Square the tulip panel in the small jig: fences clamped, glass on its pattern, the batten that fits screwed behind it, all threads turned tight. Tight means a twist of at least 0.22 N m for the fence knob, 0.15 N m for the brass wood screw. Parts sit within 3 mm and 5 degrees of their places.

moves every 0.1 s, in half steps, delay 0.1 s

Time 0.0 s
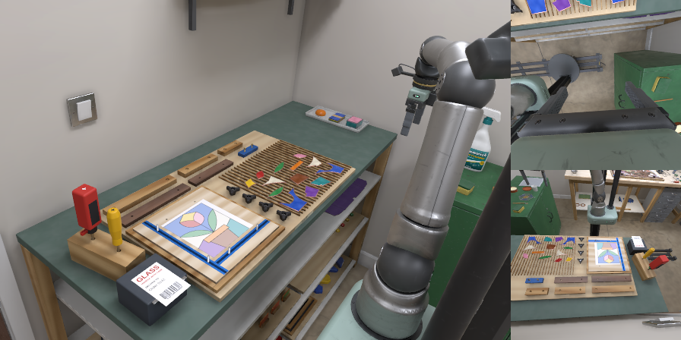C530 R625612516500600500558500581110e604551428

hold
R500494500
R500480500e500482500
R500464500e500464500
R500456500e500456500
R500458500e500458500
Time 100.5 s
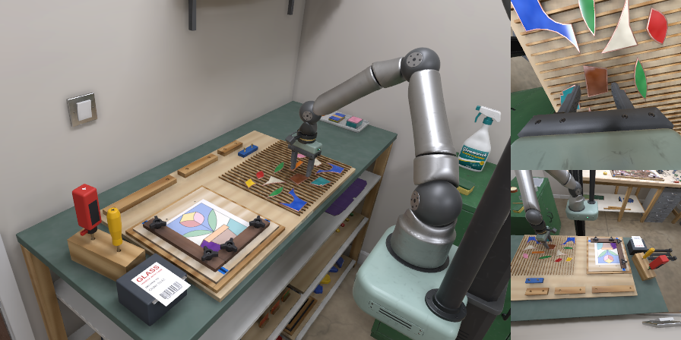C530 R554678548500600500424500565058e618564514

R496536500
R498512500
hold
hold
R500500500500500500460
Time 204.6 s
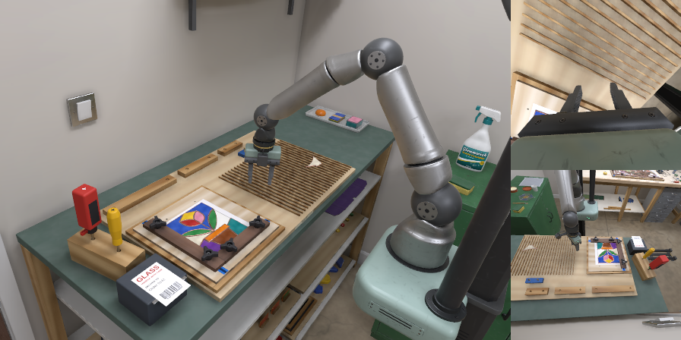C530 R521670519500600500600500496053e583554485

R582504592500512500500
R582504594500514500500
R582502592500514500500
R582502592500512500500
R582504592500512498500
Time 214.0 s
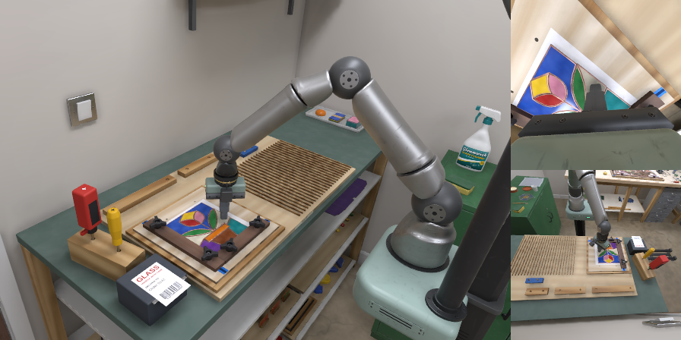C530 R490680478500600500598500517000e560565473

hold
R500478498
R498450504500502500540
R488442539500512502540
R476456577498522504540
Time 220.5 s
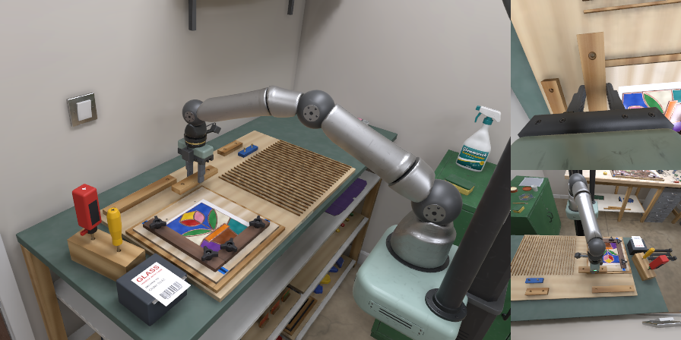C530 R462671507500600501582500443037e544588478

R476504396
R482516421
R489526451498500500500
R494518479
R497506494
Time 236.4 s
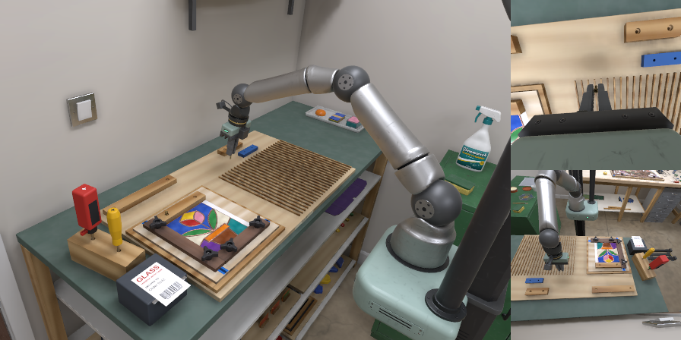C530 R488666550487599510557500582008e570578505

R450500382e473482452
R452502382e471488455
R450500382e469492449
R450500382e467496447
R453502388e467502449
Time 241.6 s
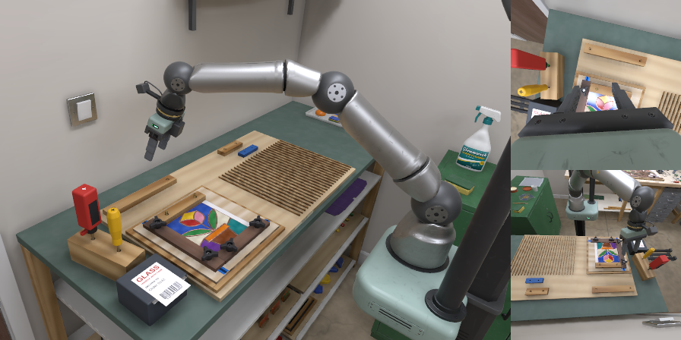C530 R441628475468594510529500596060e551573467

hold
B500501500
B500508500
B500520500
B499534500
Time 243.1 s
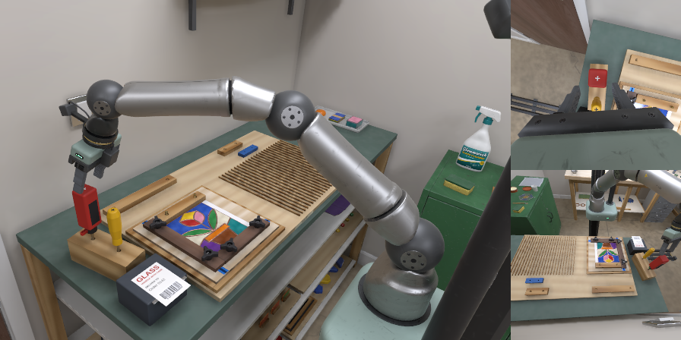C530 R413628433467594510528500596060e523573426

hold
hold
hold
hold
R490528503500516500500
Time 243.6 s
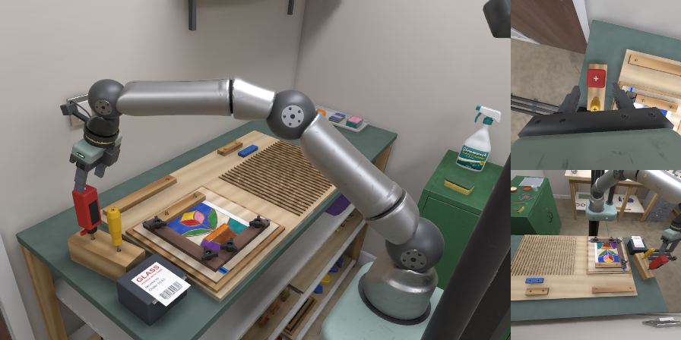C530 R413628434467594510528500596060e523573427

R481556508500532500500
R477566508500526500500
R481560510500512500500
R483554510
R483548508
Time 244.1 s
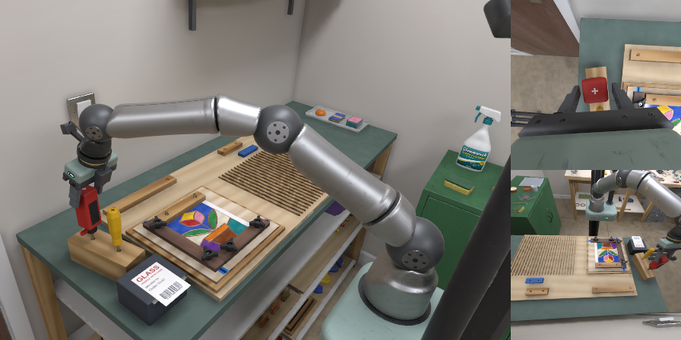C530 R408642436469594515545500589060e517580424

R490530505
R496510504500500500460
R500500502500500500460
R500500500500500500460
R500500500500500500490
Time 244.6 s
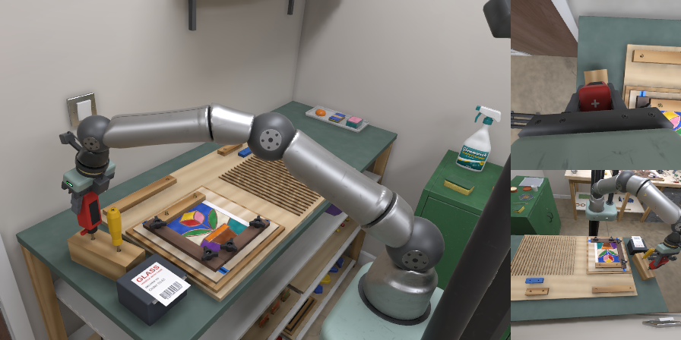C530 R406648437469594515545500589042e514584425

R500500500500500500490
R500500500500500500490
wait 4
R500472500
R500444500
R502422500
R504420502
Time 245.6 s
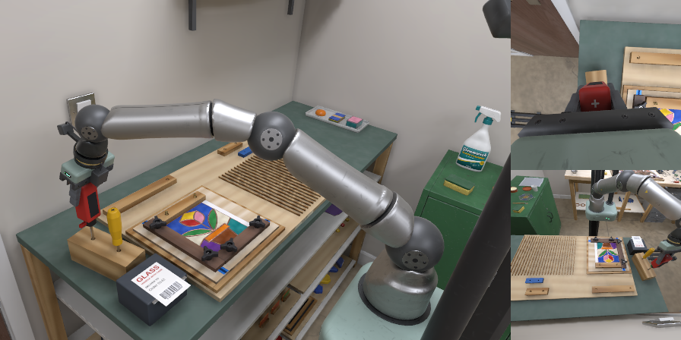C530 R406638437469594515545500589042e515583424

R520432516
R540450536
R562470558
R580488572
R586498576
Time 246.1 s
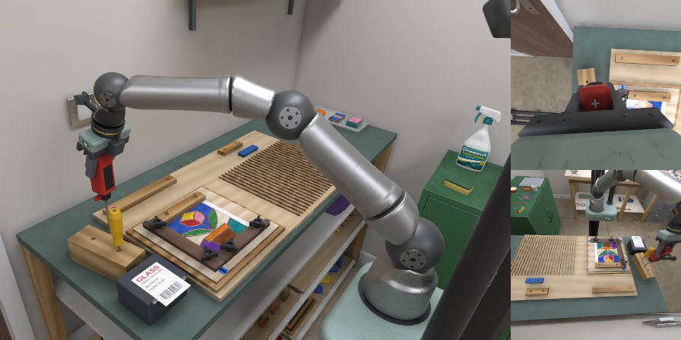C530 R417627447469594515545500590042e523573428

R586498578e577444543
R584498576
R584498574
R570502561
R553508549500500500500
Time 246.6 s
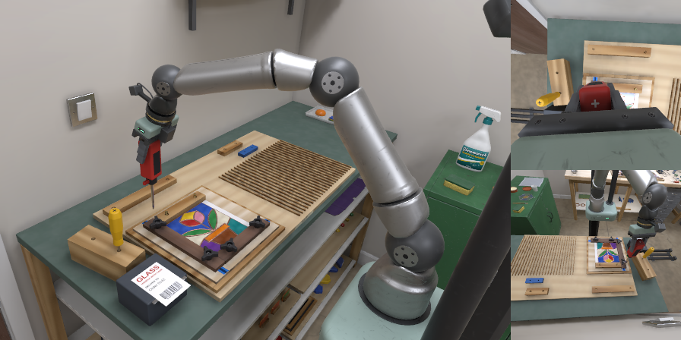C530 R442627469469594515545500590042e547556439

R529518529
R511524509
R500516500
hold
hold
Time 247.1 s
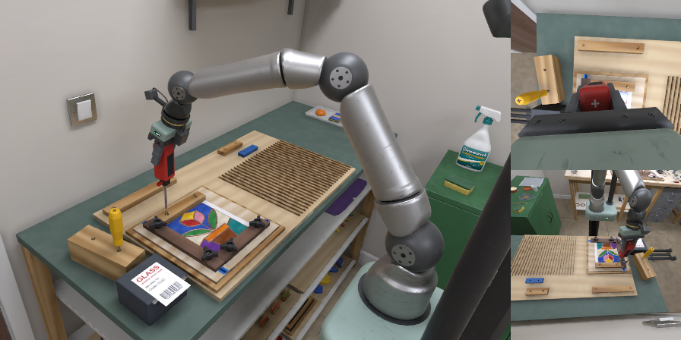C530 R446631473469594515545500590042e549555440

R500498498
R500500498
R500504500
R500510500
R500512500
R500508500
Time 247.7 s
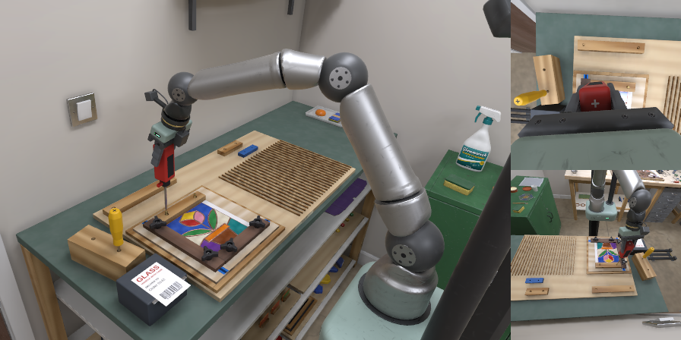C530 R446633473469594515545500590042e548556440

R500508500
R500512500
R500514500
R500518500
R500518500
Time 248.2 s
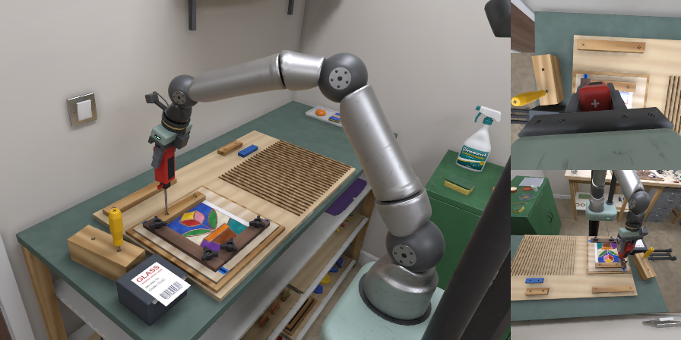C530 R446634473469594515545500590042e548556441

hold
R498520500
hold
hold
hold
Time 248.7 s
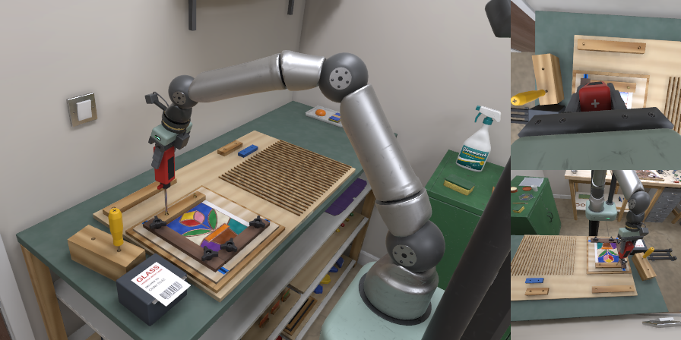C530 R446634473469594516544500590042e548556441

R500520502
R500520502
R500520502
hold
R500520502
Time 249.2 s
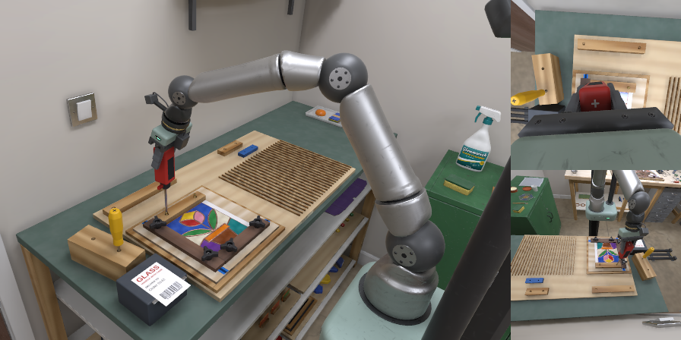C530 R446634473469594515543499590042e548556441

R500520502
hold
R500520502
hold
hold
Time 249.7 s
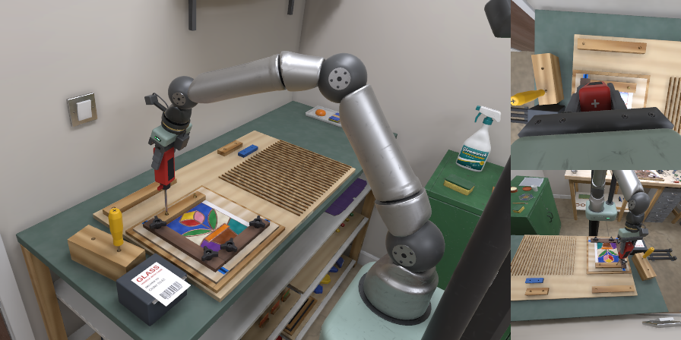C530 R446635473469594515543500590042e548556441

hold
R500518502
R500518502
R500518500
R500518500
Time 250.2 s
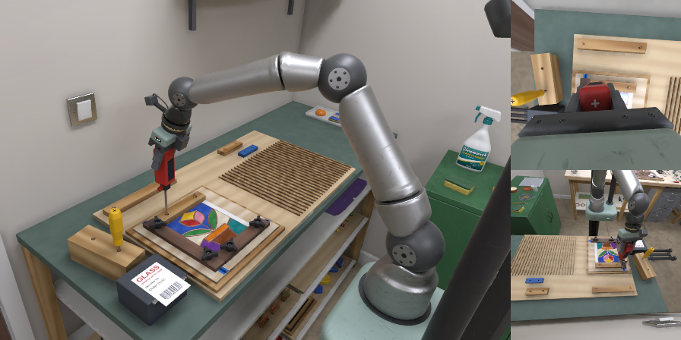C530 R446635473469594515543500590042e548556441

hold
hold
R500516502
hold
hold
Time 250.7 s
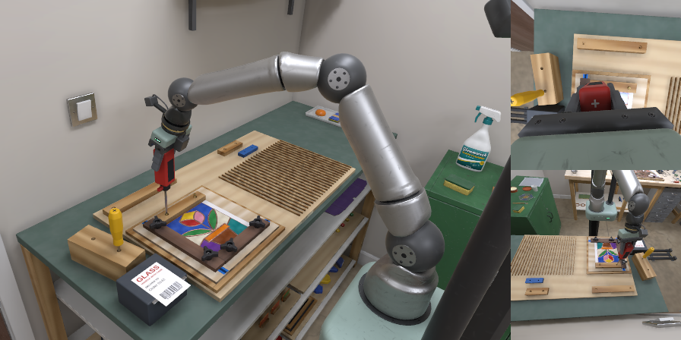C530 R446636473469594515543500590042e548556441

hold
R500516500
R500516500
hold
R500516500
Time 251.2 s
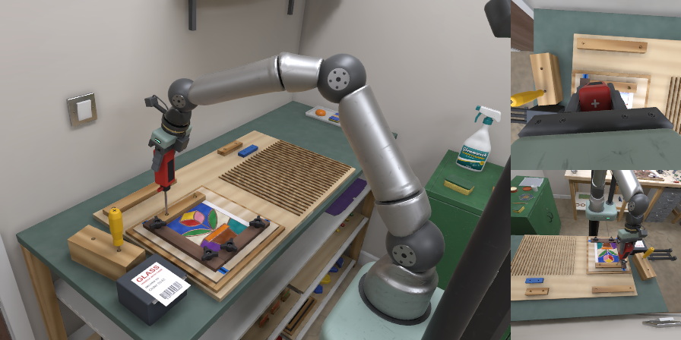C530 R446636473469594515543500590042e548556441

R500518500
hold
hold
R500518500
hold
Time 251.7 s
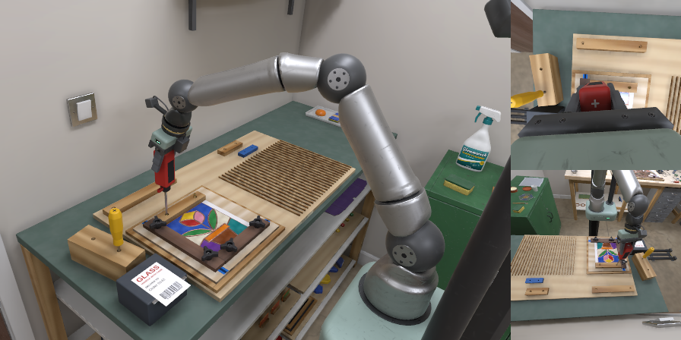C530 R446636473469594516544500590042e548556441

R500518502
hold
R500520502
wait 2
R498516500498498500500
R498510500498494500500
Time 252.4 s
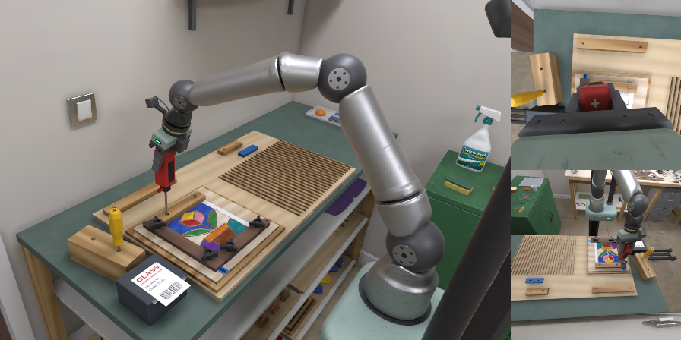C530 R446636473469594515543500590042e548556441

R498502500
R500494500500498500500
R500486498
R502478502
R507466511
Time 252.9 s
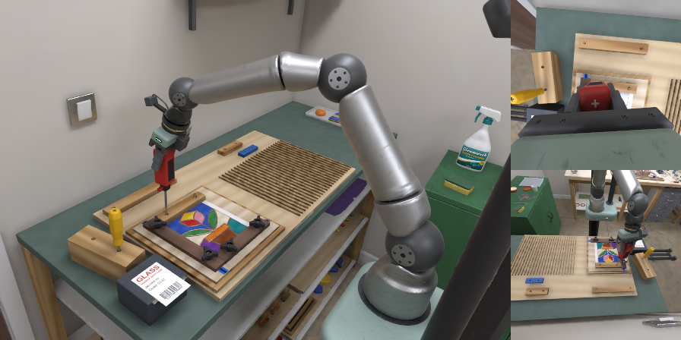C530 R446634473469594514541500591042e549556441

R516458522
R537470551500502500500
R554490579500504500500
R561498588500506500500
R556500581
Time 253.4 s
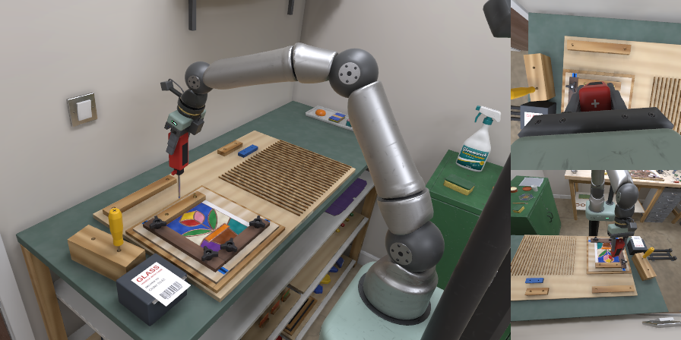C530 R455629487469594515543500590042e554554444

R542508556500502500500
R523518534500502500500
R509514513
hold
hold
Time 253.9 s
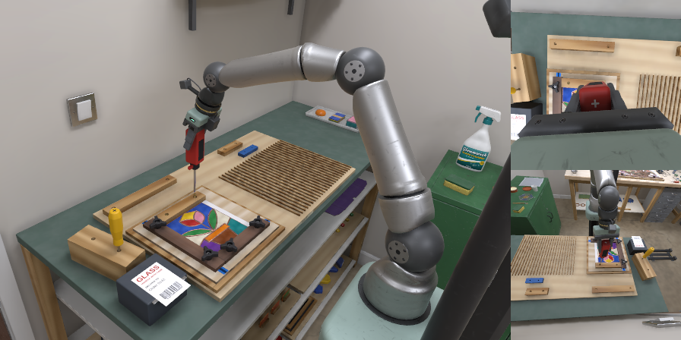C530 R463631498469594515544500590042e559554448

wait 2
R500504500
R500510502
R500512502
R500510500
R500508500
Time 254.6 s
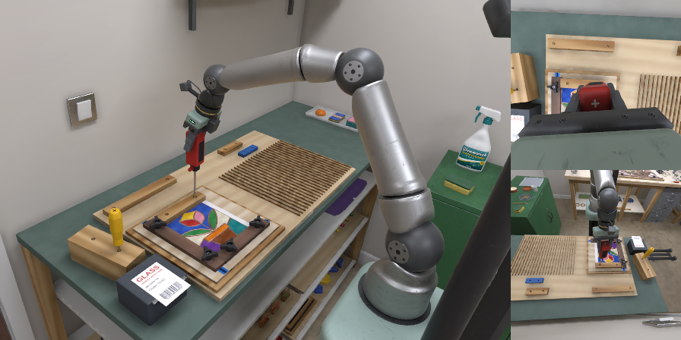C530 R463633498469594515545500590042e559554449

R500512500
R500514500
R500518500
hold
R500518502
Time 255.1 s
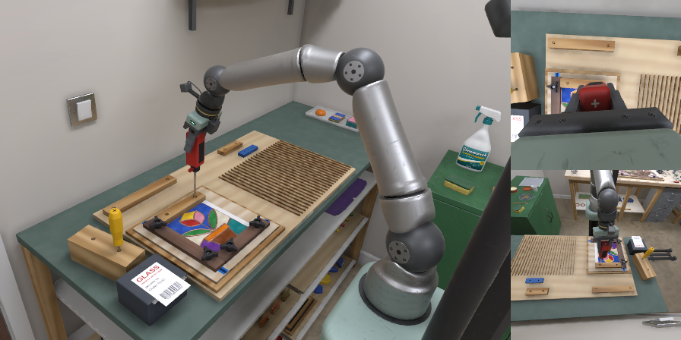C530 R463634498469594515544500590042e558554449

hold
R500520502
hold
hold
hold
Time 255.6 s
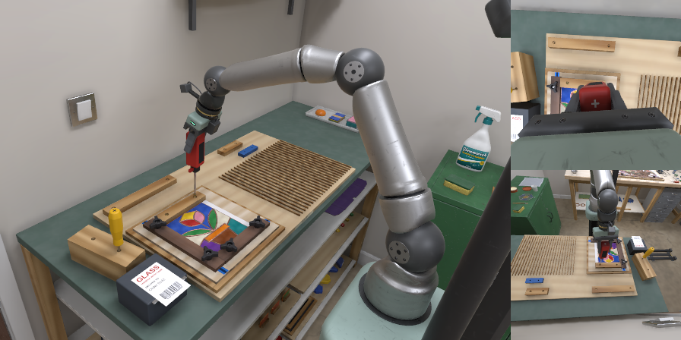C530 R463634498469594515544500590042e559555449

R500518502
R500518502
R500518502
R500518502
R500518502
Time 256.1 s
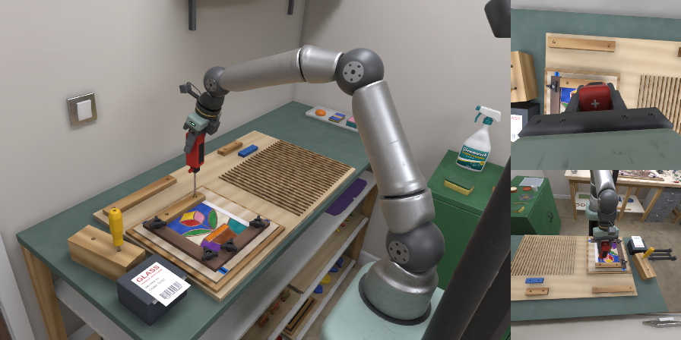C530 R463634498469594515543500590042e558555449

R500518502
R502518502
R502518502
R500518502
R500518502
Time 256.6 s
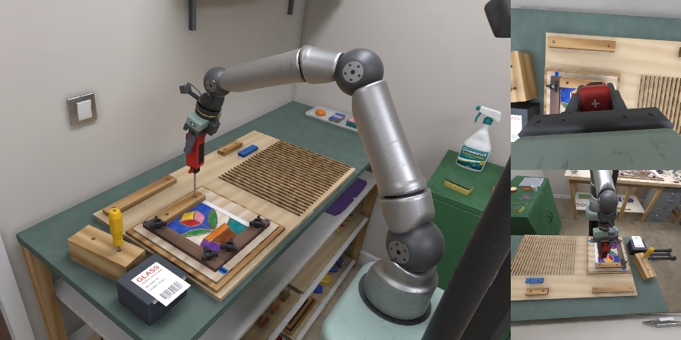C530 R463635498469594515543500590042e558555449

R500518502
R502520502
hold
hold
hold
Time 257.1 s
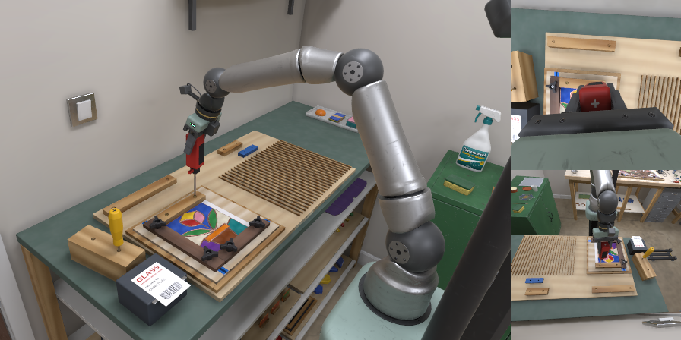C530 R463635498469594515543500590042e558555449

hold
hold
hold
hold
hold
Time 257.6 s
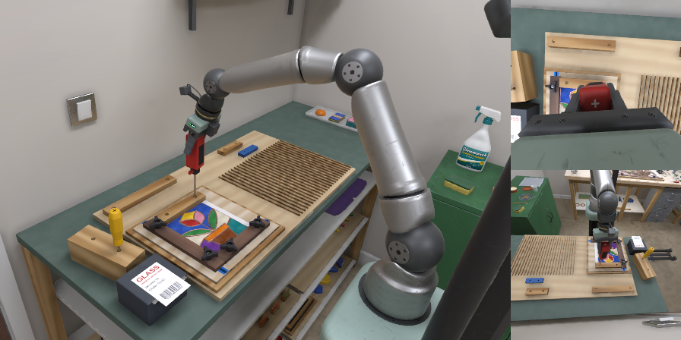C530 R463636498469594515543500590042e558555449

R500516502
R500516502
R500518502
hold
R502518502
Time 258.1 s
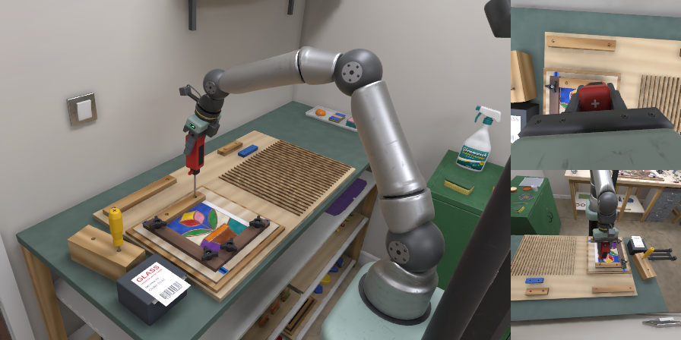C530 R463636498469594515543500590042e558555449

hold
hold
R500518502
hold
R500518502
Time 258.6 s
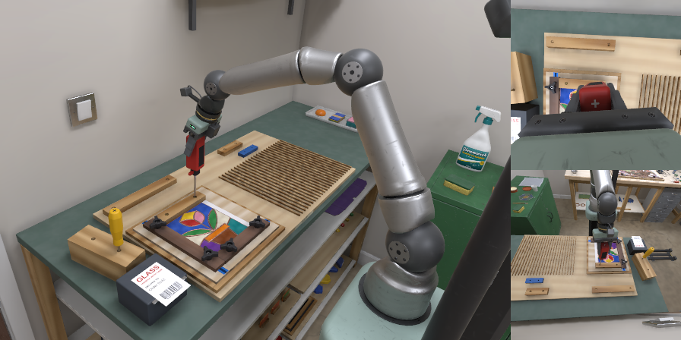C530 R463637498469594515544500590042e558555449

hold
R500520502
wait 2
R500514500500498500500
R500510500500494500500
R498502500
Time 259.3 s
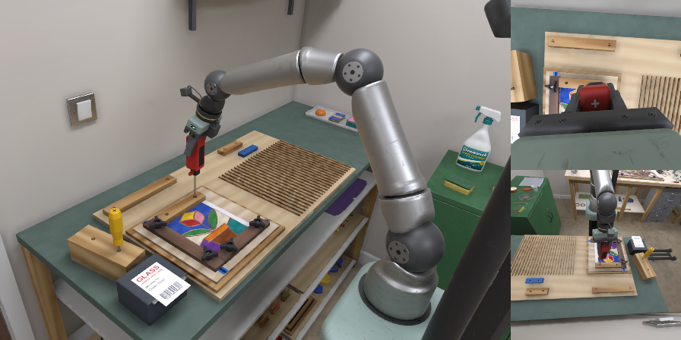C530 R463637498468594515542500591042e558555449

R498492500500498498500
R500484500
R500474498
R488466485
R469460467
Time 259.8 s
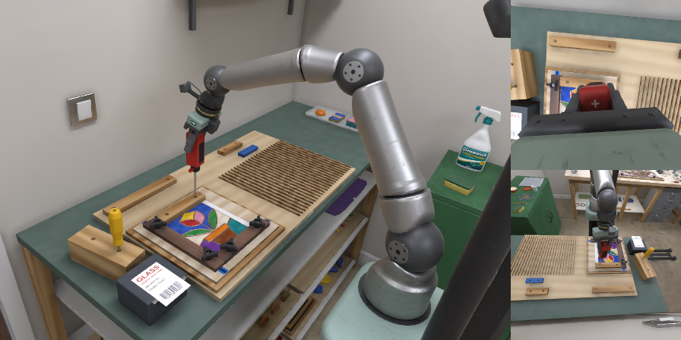C530 R463633497469594514541500591042e559555449

R446472441
R426490419500502502500
R414500408
R414498408500502500500
R416498408500502500500
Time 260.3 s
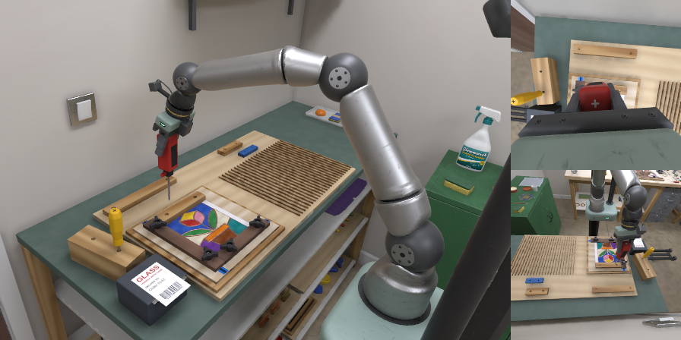C530 R444628478468594514542500591042e549556443

R416498408
R416498408500502500500
R417500410
R417500410500502502500
R419498412
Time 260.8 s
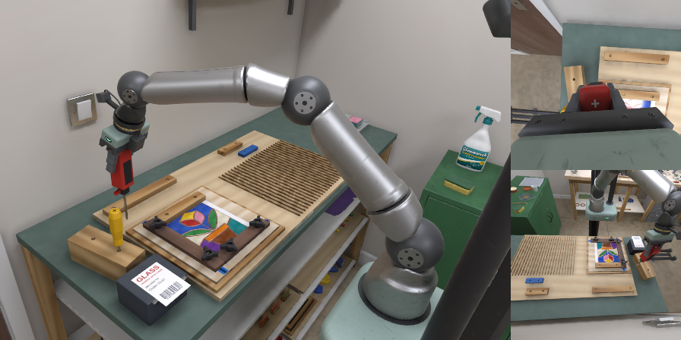C530 R418628450469594515544500590042e526570430

R432498424
R448500443
R473498471500502500500
R491498493
R500498502
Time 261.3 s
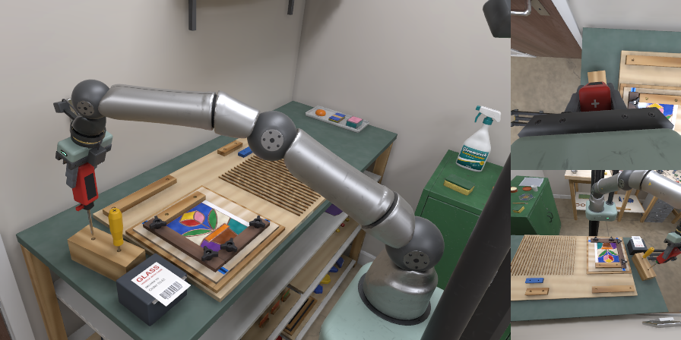C530 R407629437469594515545500589042e515582421

hold
hold
R498504502
R498512504
R498520504
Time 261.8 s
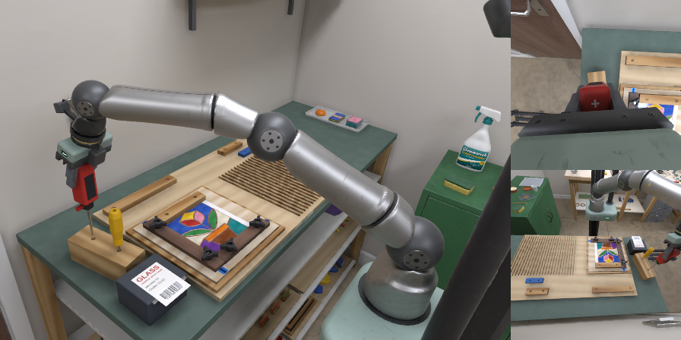C530 R406629437469594515545500589042e514583422

R500522502
R500534500
R500548500
R500560500e503502514
R498584500e499510514
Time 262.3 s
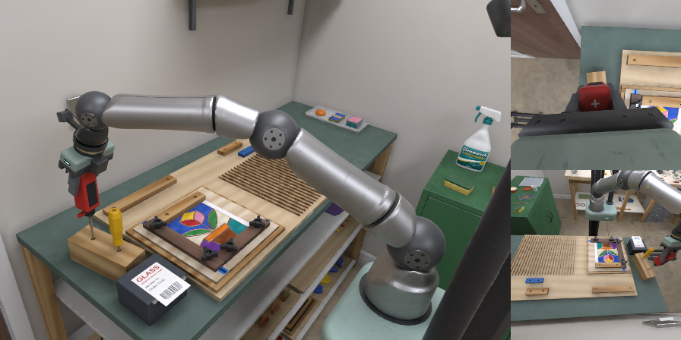C530 R406641438469594515545500589042e515583424

R500546502
R502518500
R500510500
hold
hold
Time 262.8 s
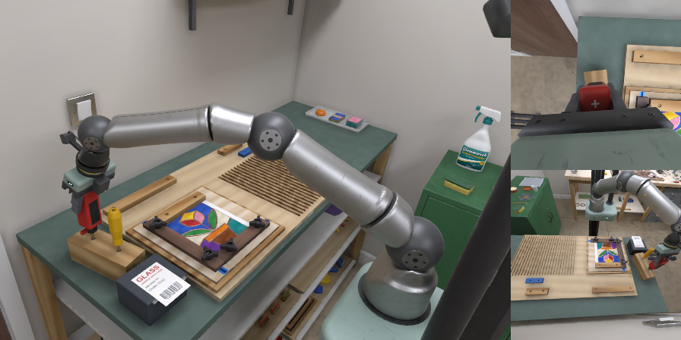C530 R406648438469594515545500589042e514584425

R500498500
hold
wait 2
R500500500500500500518
hold
hold
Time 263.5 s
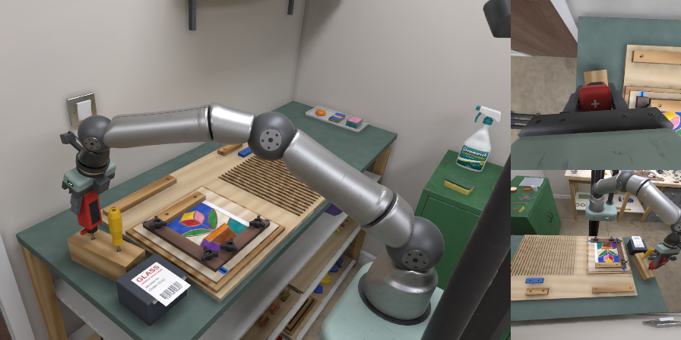C530 R406648438469594515545500589060e515584424

hold
R504490500
R512468495
R519446490
R525430487
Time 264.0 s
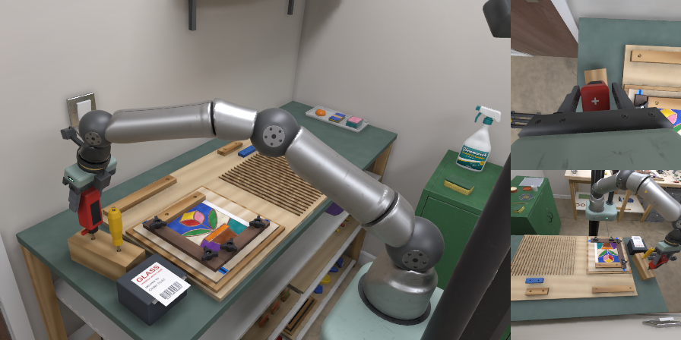C530 R408643437469594515545500589060e516582424

R525424487
R527422487
R525426487
R521436490
R515454492
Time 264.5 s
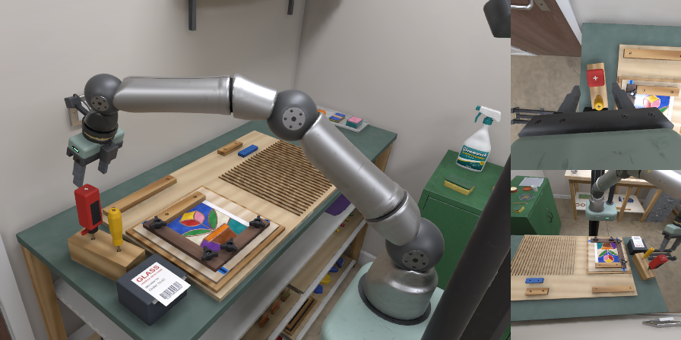C530 R415622433469594515545500589060e523571422

R508478497
hold
hold
R500500500
hold
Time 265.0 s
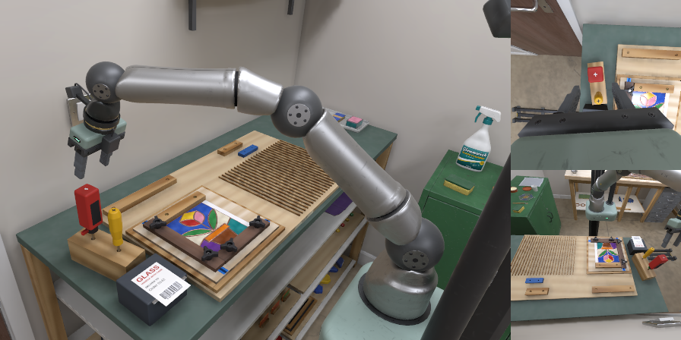C530 R417618433469594515545500589060e525568421

hold
hold
hold
hold
hold
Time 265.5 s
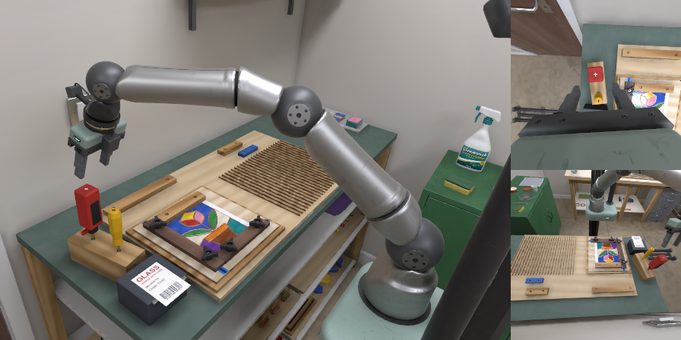C530 R417618433469594515545500589060e525568421

hold
hold
hold
hold
hold
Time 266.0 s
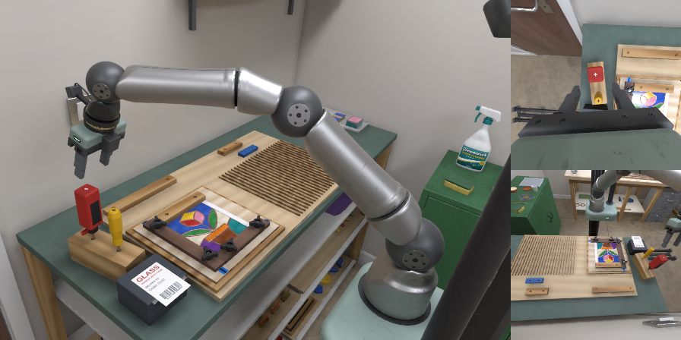C530 R417618433469594515545500589060e525568421

done
